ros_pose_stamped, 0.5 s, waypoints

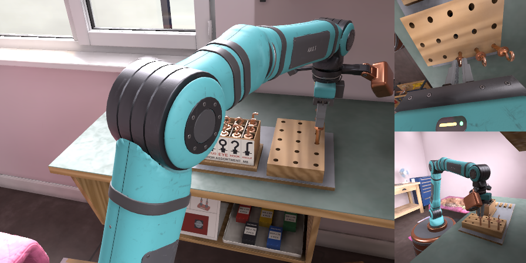R 765 -356 123, 0 0 -100, 100 -9 0, 10. Base. Camera -90 -241 613, 82 21 -53, 21 -98 -6
pose: {position: {x: 0.7652, y: -0.3557, z: 0.1235}, orientation: {x: -0.739, y: -0.674, z: 0.000, w: 0.000}}
gripper: {position: 0.0100}
base: {forward: 0.0000, left: 0.0000, turn_left: 0.000}

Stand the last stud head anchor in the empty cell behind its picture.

pose: {position: {x: 0.7648, y: -0.3559, z: 0.1398}, orientation: {x: -0.736, y: -0.677, z: 0.000, w: 0.001}}
gripper: {position: 0.0000}
base: {forward: -0.0001, left: 0.0001, turn_left: 0.000}
